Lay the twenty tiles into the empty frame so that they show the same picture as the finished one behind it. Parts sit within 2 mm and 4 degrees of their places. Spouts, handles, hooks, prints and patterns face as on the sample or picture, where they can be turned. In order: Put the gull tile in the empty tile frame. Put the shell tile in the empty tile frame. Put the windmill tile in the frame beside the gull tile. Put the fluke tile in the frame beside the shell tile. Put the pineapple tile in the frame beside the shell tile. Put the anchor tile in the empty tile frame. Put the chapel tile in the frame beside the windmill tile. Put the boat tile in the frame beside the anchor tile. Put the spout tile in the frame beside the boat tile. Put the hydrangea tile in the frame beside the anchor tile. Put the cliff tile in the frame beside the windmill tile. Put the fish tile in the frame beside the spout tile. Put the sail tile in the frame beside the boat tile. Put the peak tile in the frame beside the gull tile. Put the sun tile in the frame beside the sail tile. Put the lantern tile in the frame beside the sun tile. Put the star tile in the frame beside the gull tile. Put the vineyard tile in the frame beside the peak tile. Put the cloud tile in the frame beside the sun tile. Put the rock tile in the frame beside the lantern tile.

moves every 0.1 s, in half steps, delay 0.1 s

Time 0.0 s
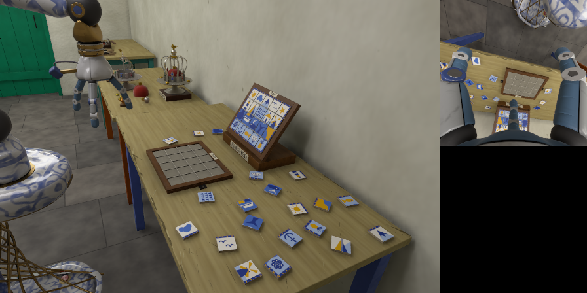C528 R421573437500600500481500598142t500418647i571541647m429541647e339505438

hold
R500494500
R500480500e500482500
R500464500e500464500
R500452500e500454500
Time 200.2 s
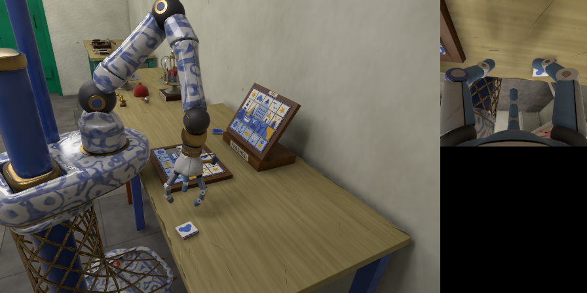C528 R478640428486599491508492401072t500456647i539522647m463522647e463514481

R499510411501496496500
R499510429501496499500
R497512446
R498510469499498499500
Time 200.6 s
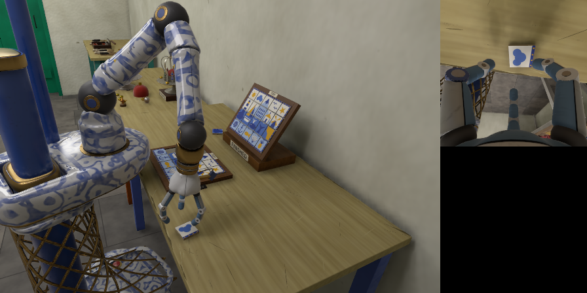C528 R478642412488599492510493401072t500456647i539522647m463522647e467517465

R499506486
R500502494
hold
hold
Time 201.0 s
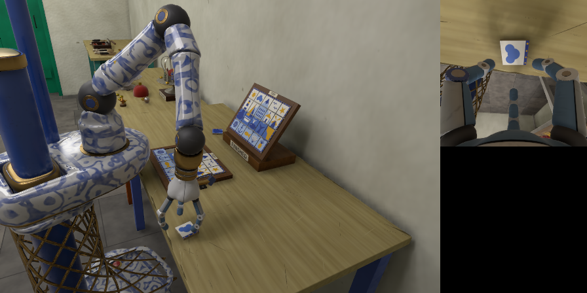C528 R478643407489599492511493401072t500456647i539522647m463522647e468518461

hold
hold
R496510496
R494520492
R492526491
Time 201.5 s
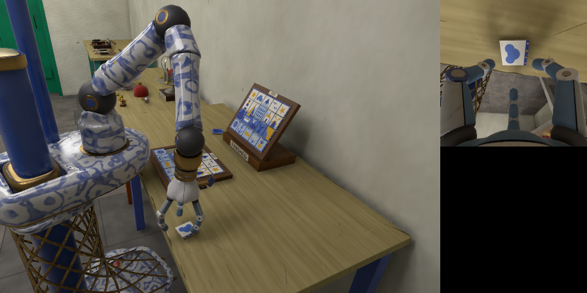C528 R477645407489599492511493401072t500456647i539522647m463522647e468519461

R492528491
R493528493
R497524495t500503500i497499500m502498500
R499516499t500509500i492496500m507496500
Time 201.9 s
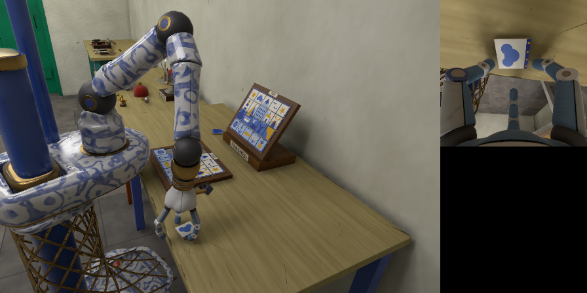C528 R476651405489599492511493401072t500456647i539522647m463522647e470522457

R500508500t500513500i489494500m510494500
Rt500512500i489494500m510494500
Rt500502499i497498499m503499499
Rt500503498i493495497m504498498
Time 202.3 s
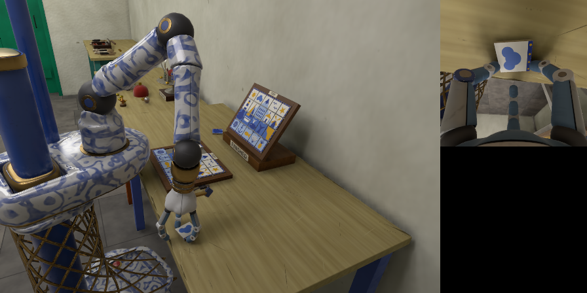C528 R476652405489599491511492401054t500465648i533520648m472516647e471523455

Rt500507497i488492496m507496497
hold
Rt500510498i489490497m507496498
R499498501i491489497
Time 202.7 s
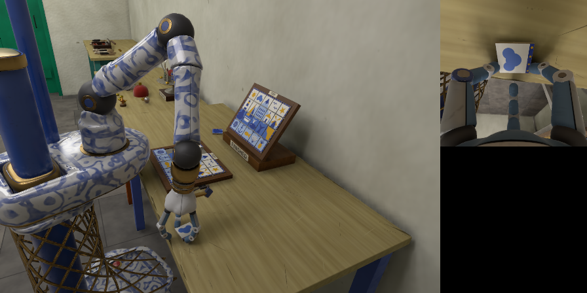C528 R476652405489599492511493401048t500465646i529521646m478513644e471523455

R500486508500498500500i492488497
R503472521500492500500
R504466547499484501500
R508466569497476503500i493487497
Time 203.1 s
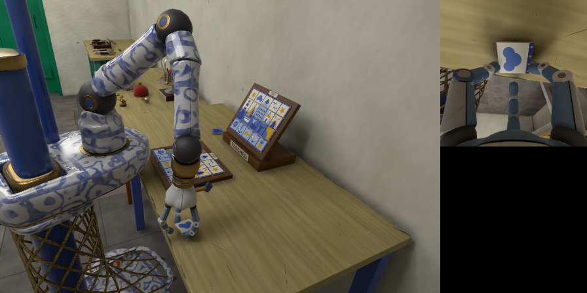C528 R476649408489599491515493401045t500465647i529521646m481511643e470521458

R511468590496470504500
R510472600496466504500
R510480606496464504500
R510484606496464504500
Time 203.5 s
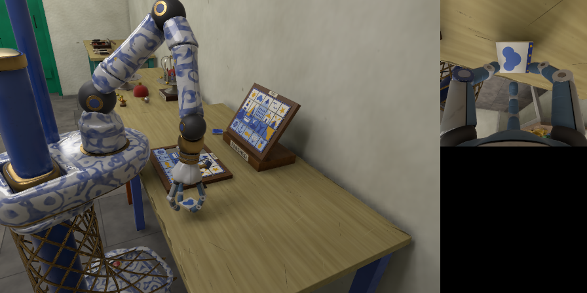C528 R478642427489598485537490408045t500465647i530520646m481511643e464514474

R510486606496464504500
R510488606496462504500t500510497i493487497
R512490607496462502500
R512492607496464502500
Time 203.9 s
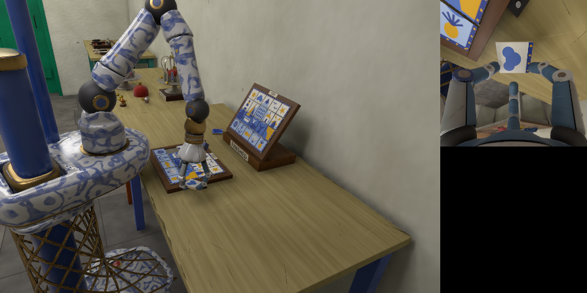C528 R480640450491597479561489422046t500465647i531520647m481511643e455511492

R512494604496464502500
R512494604496464502500
R510496606496464502500
R510496606496464502500
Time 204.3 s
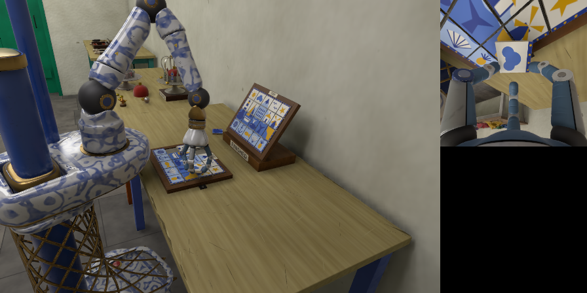C528 R482638469496596474578487439046t500465647i531520647m481511643e445510507

R510498606496464502500
R510500606496464499500
R510502603496462499500
R510502603496464499500
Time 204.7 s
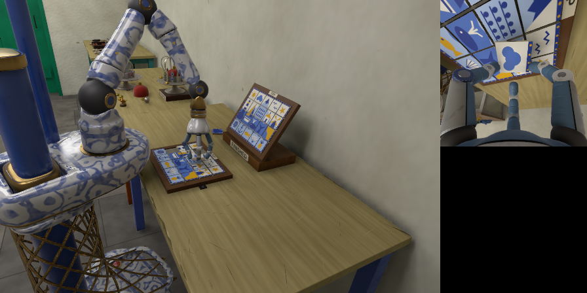C528 R485638494504595469592485465046t500465647i531520647m481511643e435513518

R510504597496466499500
R508506587497470497500
R507508568499476499500i492486496
R506508551500482500500
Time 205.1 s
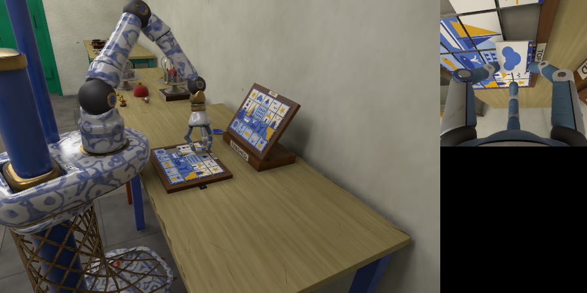C528 R487639514513594468598483488046t500465647i531520647m481511643e428517527

R505508531500488500500
R501506514
R502504504501498499500
hold
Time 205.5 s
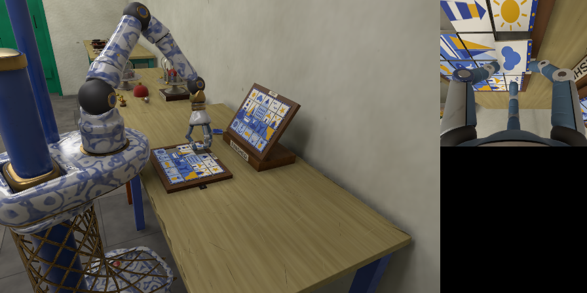C528 R488641520515594469598483496046t500465647i532519647m481511643e427520530

hold
hold
hold
R499508499507504501500
R499516499513506501500
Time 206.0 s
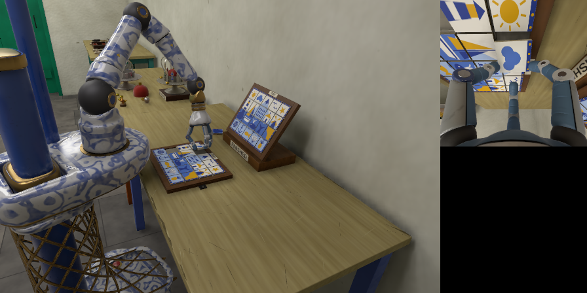C528 R488641520515594469598482495046t500465647i532519647m481511643e427520530

R500516497510506501500
R500514500t500508498i492492498
R499512501500500500500t500503499i498497499
R499508501t500499500i501500500m499500500
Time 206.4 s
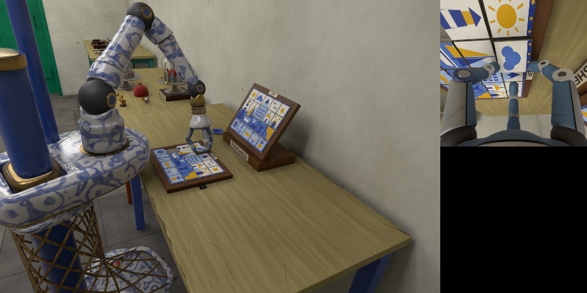C528 R488645520514596474598483491046t500465647i532519647m481511643e430520528

R500504500t500498500i501500500m499501500
R500502500t500498500i501500500m498501500
Rt500497500i502500500m497502500
R499500501t500494500i505502500m492504501
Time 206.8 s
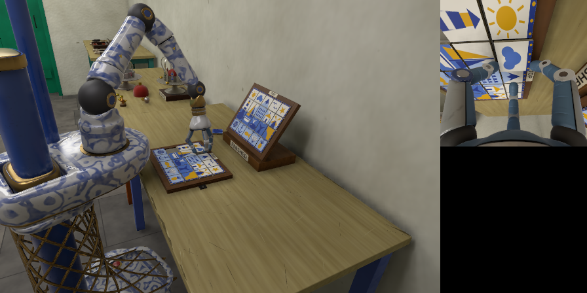C528 R488646520514596474598483491050t500464646i534521647m480512643e431521529

R499498501t500489500i508504499m485509502
R500498500t500489500i505503500m486508503
Rt500491500i501500500m489506502
Ri498499500m494503501
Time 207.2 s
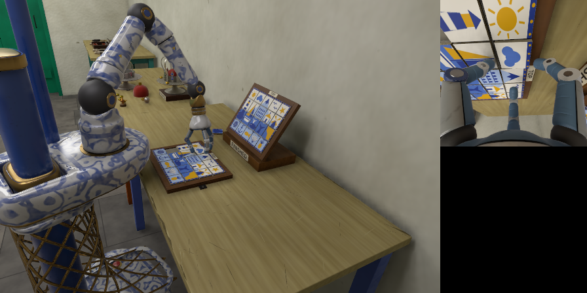C528 R488645520514596474598483491071t500454646i540523647m466519646e430521529

hold
hold
R493488493503500503500t500494500i503502500m495503500
R482476487509500505500t500487500i508505500m490506500
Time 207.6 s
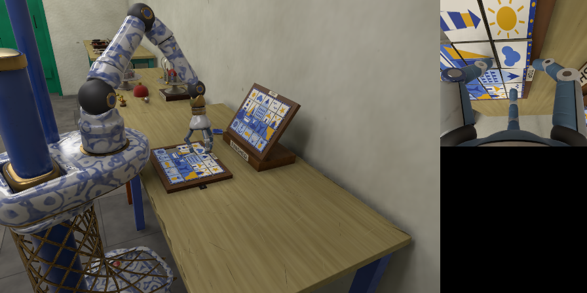C528 R487645520514596474598484492075t500451646i539522647m462521646e430521529

R472476478513498509500t500487500i513507500m486508500
R463486470518498513500t500487500i515509500m484509500
R460496467518496516500t500487500i516509499m484509500
R460500467518496516500t500484500i516509499m484509500
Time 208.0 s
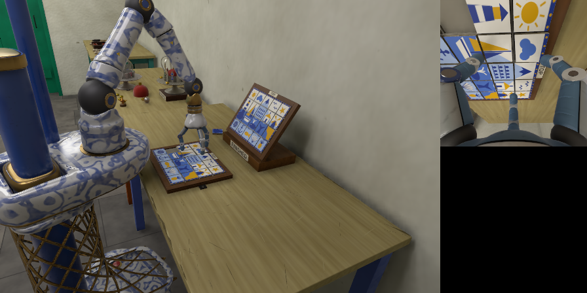C528 R482641516508598483599490491104t500437646i550529647m449529647e432512519

R466504472516498515500t500485500i515509500m486509500
R475506480512500511500t500492500i511506500m490506500
R484508488507500507500t500496500
R491508495504498504500
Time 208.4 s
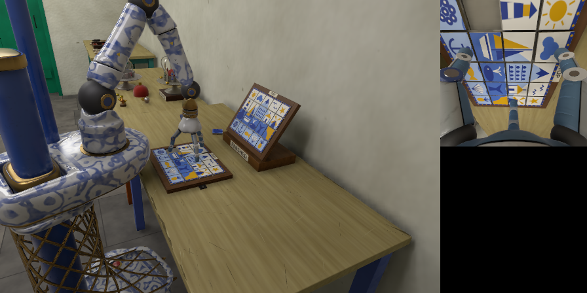C528 R474642510499600495600501493142t500419646i571541647m430541647e439507507

R497506497
R501504499
R500504500
R500504500
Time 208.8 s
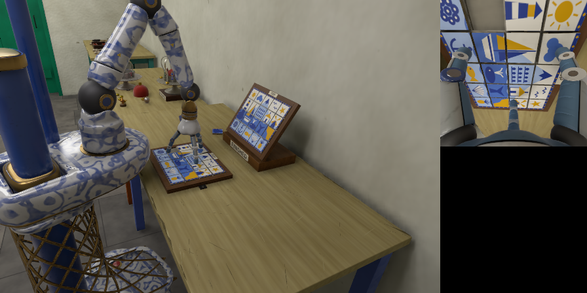C528 R474644510497600496600502494142t500418646i571541647m429541647e441507505

R500504500
R500504500
R500504500
R500504500
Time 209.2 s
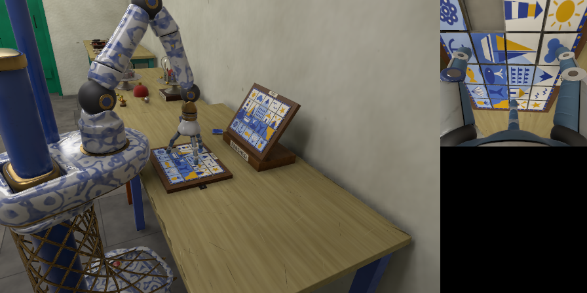C528 R473645510497600496600502494142t500418646i571541647m429541647e442508506

R500504500
hold
R500504500
hold
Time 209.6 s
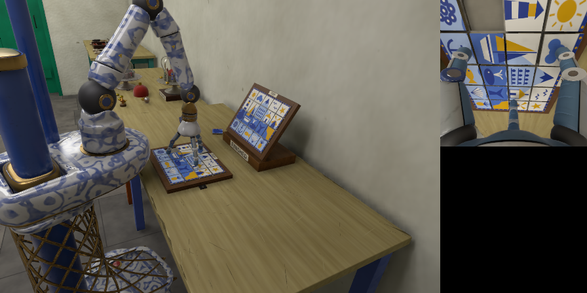C528 R473645510497600496600502494142t500418646i571541647m429541647e442509506

R500504500
hold
R500504500
R500504500
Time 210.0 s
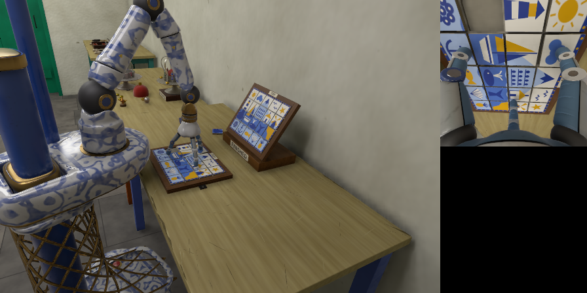C528 R473646510498600496600502494142t500418646i571541646m429541647e443509506

R499504499
R497504497i498499501
R497504497
R497504497
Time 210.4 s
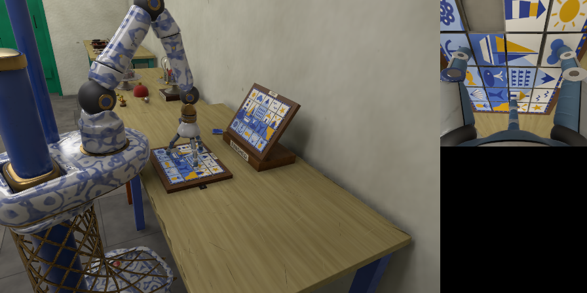C528 R473647510498600497600502494142t500418646i573542646m429541647e443509506

Ri496498502
R499504499i495497502
hold
Ri494496503
hold
Ri493496503
R499502499i493495503
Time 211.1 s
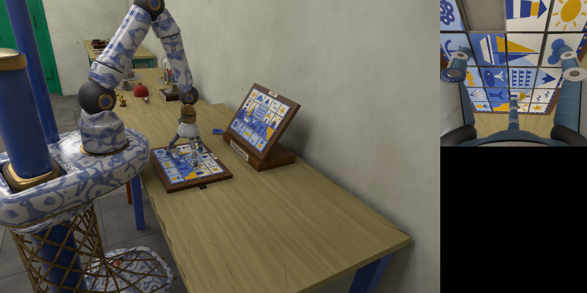C528 R473647510498600497600501494142t500418646i573543645m429541647e444509505

R499490499
R499478499i493495503
R499470501i499499501
R500470500i503502499
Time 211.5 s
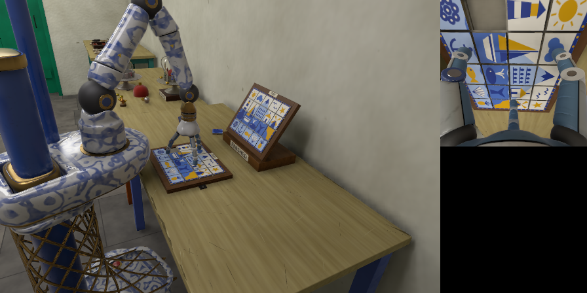C528 R473644509498600496600502494142t500418646i567538648m429541647e442508505

R500478500
R500488500i503502499
R500496500
hold
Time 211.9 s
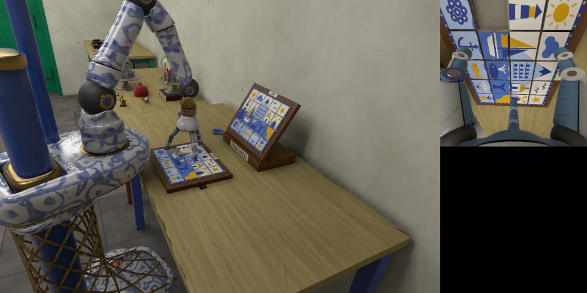C528 R473640510497600496600502494142t500418647i571540647m429541647e438505504

hold
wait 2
R503488511500502500500t500506500i495497500m505497500
R508476524499504499500t500512500i490495500m510494500
R515476546499508499500t500512500i491495500m510494500e473502524
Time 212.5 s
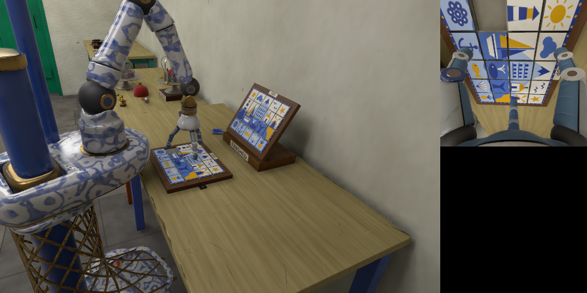C528 R473638511497600496600502493140t500421647i568539647m432539647e437505504

R522482565499512499500t500509500i492495499m509495499
R530490583497514497500t500506499i492495499m509495499
R535496590496516496500t500505500i491495500m509495500
R534500594497516497500t500505500i490495500m510494500
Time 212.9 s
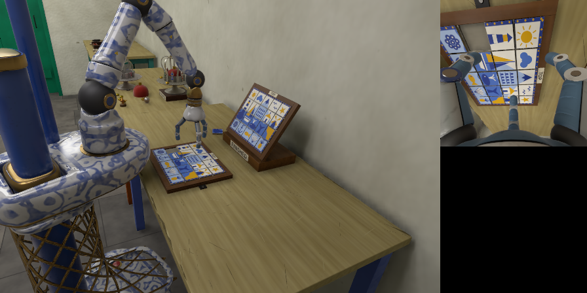C528 R478635525498600494599501484113t500434646i556532647m445532646e433507511

R537502594498516496500t500507500i490494500m511494500
R538506593498516496500t500508500i490494500m510494500
R538508593497516497500t500508500i490494500m509495500
R539510594497516497500t500508500i496498500m504497500
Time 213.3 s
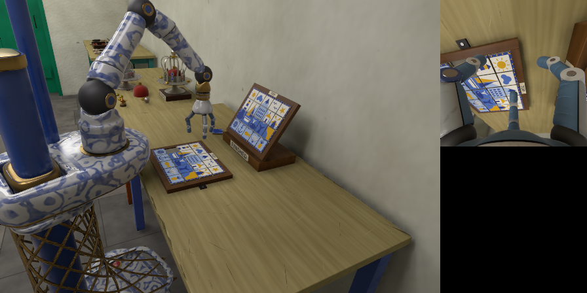C528 R486636545500600491596498472090t500442647i545526647m457525647e433516523

R542512594498516496500t500508500i496498500m504498500
R544514592498516496500t500508500i497498500
R545516588497516497500t500499500
R543518581497514497500t500503500i492495499m507496499
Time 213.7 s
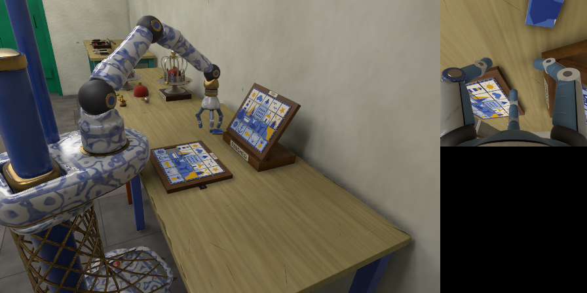C528 R494638563500599488592495462077t500451647i540523647m461523647e436530534

R538518571500514497500i499500500m501500500
R530518556500512497500t500505500m499500500
R525518541501508499500t500504500
R515514522501504499500
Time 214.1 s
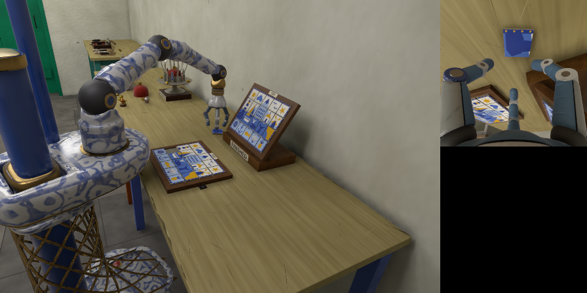C528 R502642579500599485588493453071t500454647i537522647m463521646e443547540

R508508509t500501500
hold
hold
hold
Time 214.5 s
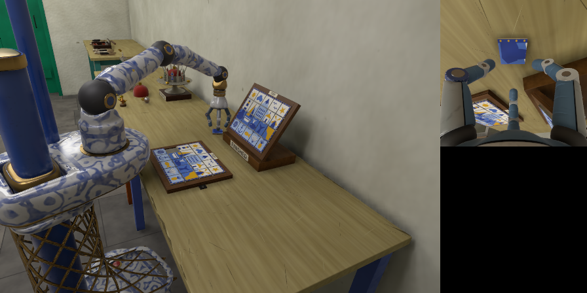C528 R503643581500599486587493451071t500456647i538522647m462522646e445553540

R500500500
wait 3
R500508494
R498518490
R498526490
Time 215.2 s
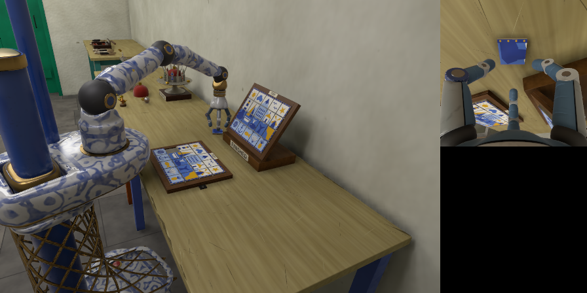C528 R503644581501599486587493452071t500456647i538522647m462522646e445552540

R498530493
R500528494
R498522496t500503500i497498500m502499500
R499514499t500509500i493495500m507496500
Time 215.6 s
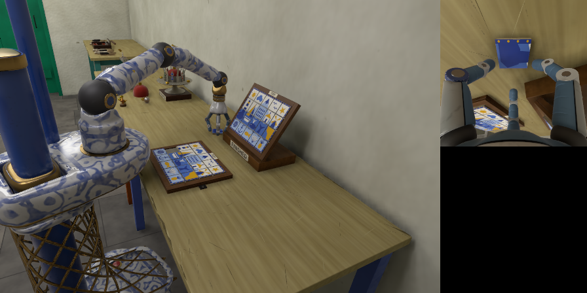C528 R503650579500599486587493452071t500456647i538522647m462522646e445554541

R499508499t500512500i489494500m510494500
Rt500512500i490494500m510494500
Rt500501499i497498499m501500499
Rt500503498i494495497m502499498
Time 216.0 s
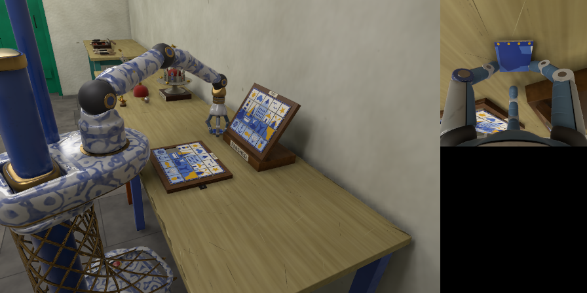C528 R503652579501599487587493452055t500465647i532520647m471517646e445555541

Rt500506497i489492496m505497497
Rt500508498m507496498
Rt500510498i490491497m507496499
R501498499t500510498i491490497
